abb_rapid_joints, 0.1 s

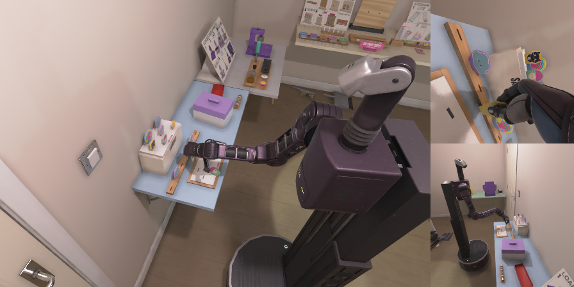R joints 8 18 -7 95 -20 -68 7, 493 -322 91, -2 -56 -83, 100 -9 3, 0, tips 12 36 104, 21 45 105, 7 47 105, -8 33 49, -18 33 44. Torso joints 778. Base. Camera 357 442 1019, 3 -67 -74, -100 -9 4
MoveAbsJ [8.1,18.2,-7.4,95.1,-19.5,-68.2,6.6], vmax, fine, tool0;
g_MoveTo 0.0;
Set_thumb [12.5,36.0,104.0];
Set_index [21.2,45.4,104.9];
Set_middle [6.6,46.8,104.9];
Set_ring [-7.9,33.4,49.3];
Set_little [-17.6,33.1,44.3];
Set_torso [778.4];
Set_base [0.0,0.0,0.0];

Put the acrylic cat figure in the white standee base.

MoveAbsJ [4.9,14.8,-8.6,102.2,-19.7,-75.9,5.9], vmax, fine, tool0;
g_MoveTo 0.4;
Set_thumb [17.9,69.1,83.0];
Set_index [15.4,27.5,95.4];
Set_middle [3.4,29.9,94.4];
Set_ring [-7.9,34.4,48.3];
Set_little [-17.7,34.1,43.3];
Set_base [0.0,-0.2,0.0];
